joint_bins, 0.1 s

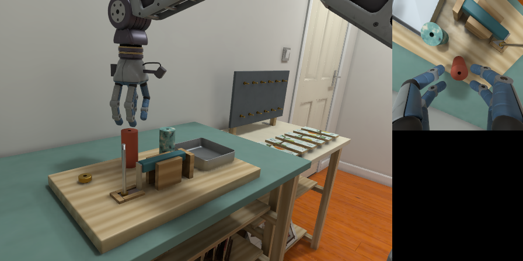R joints 74 52 56 0 72 -109, 468 -701 166, 0 0 -100, 82 57 0, 48, tips 18 -32 147, 18 32 147, -18 32 147, -18 -32 146. Torso joints 431. Base. Camera 809 -100 347, -66 -69 -29, -73 68 6

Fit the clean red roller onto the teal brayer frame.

128 129 127 128 129 128 97 128 128 128 128 128 128 128 128 128 128 128 128 128 128 128 128
